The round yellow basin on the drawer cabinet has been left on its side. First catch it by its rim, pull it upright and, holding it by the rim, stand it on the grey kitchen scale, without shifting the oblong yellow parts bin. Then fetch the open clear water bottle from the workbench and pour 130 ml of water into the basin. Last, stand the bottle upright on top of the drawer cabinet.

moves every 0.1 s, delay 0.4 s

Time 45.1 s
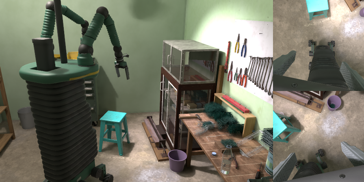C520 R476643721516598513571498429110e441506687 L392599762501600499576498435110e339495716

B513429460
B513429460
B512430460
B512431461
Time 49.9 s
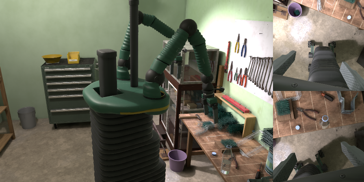C520 R616661559520598502517499402110e568524553 L571616641500600499525499403110e501513635

R507528495502502488500
R509535494502502484496
R510538493503502482500
R511538493503502481497
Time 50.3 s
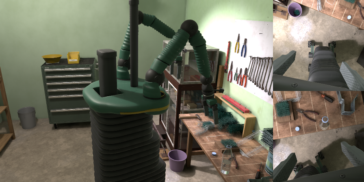C520 R617664559524597502517498401110e569525553 L570617641500600499525499403110e501513635

R510538493503502481500
R509538493502502481497
R509538493502502481500
R509537492503502482500
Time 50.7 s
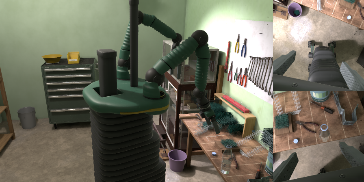C520 R622680556545589505514498401100e584538552 L571617641500600499525499403110e501513635

R509537492503502482500
R508536493502502482496
R505529494502501485500
R503520495501501489500
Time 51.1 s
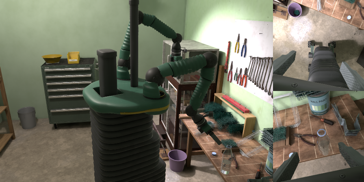C520 R627697553568573506510499401097e599567552 L571617641500600499525499403110e501513635

R501510498501501494500
hold
hold
hold
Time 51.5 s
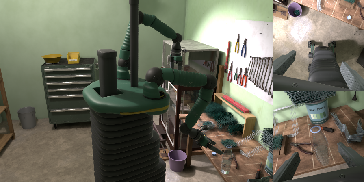C520 R630711550583556507508500400093e602598550 L571617641500600499525499403110e501513635

hold
hold
R500498499
hold
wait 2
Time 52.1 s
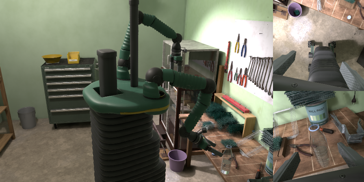C520 R631713550584553506507500400093e601604550 L571617641500600499525499403110e501513635

R505505501
R511513502
R517521503
R522527503
R524529503499500500500
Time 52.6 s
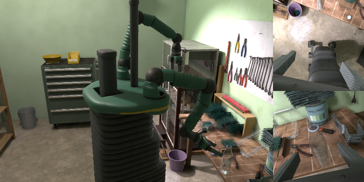C520 R631713549584553506507500400093e601604549 L571617641500600499525499403110e501513635

R523527503
R520523502500500500500
R517520501
R514517501
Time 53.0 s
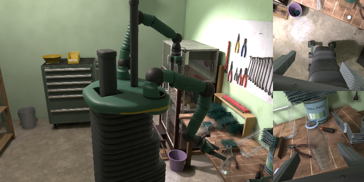C520 R639722550585553506507500400093e599611549 L571617641500600499525499403110e501513635

R512514501
R509510501
R506506501
R502503501
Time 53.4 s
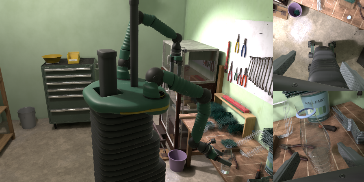C520 R648734551585552506507500400093e596620549 L571617641500600499525499403110e501513635

hold
hold
hold
R499498500500500500497
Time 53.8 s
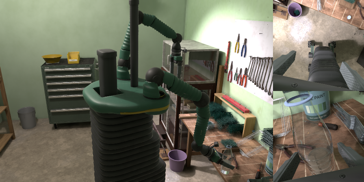C520 R653739552585553506507500400093e593625549 L571617641500600499525499403110e501513635

hold
R499498500500500500497
hold
R499498500500500500497
hold
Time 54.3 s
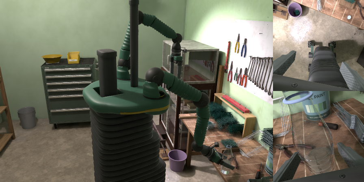C520 R653740552585553506507500400090e593626549 L571617641500600499525499403110e501513635

R499498500500500499497
hold
R499498501500500500497
hold
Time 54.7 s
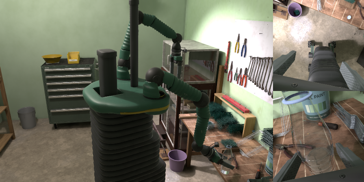C520 R653740552585553506507500400084e593625549 L571617641500600499525499403110e501513635

R499498500500500500497
R499498500
R499498500500500500497
hold
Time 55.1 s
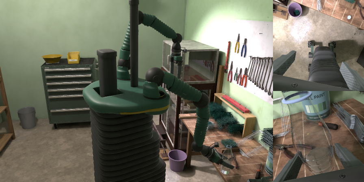C520 R653740552585553506507500400078e593626549 L571617641500600499525499403110e501513635

R499498500500500500497
hold
R499498500500500500497
hold
